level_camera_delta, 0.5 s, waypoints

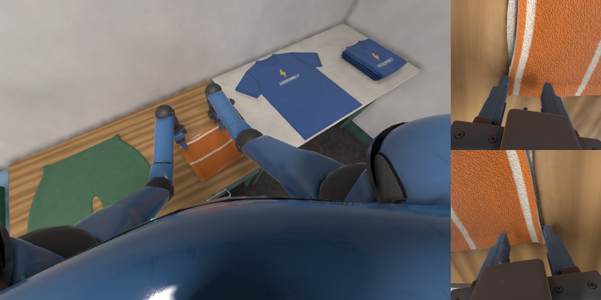R -38 759 524, 7 99 -12, -52 14 85, 50. L -225 759 398, 13 98 -13, 51 -18 -84, 48. Base. Camera 959, 0 90 43, 100 0 0

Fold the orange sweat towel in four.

R500498500500500500500 L500498501500500500503 B500500500
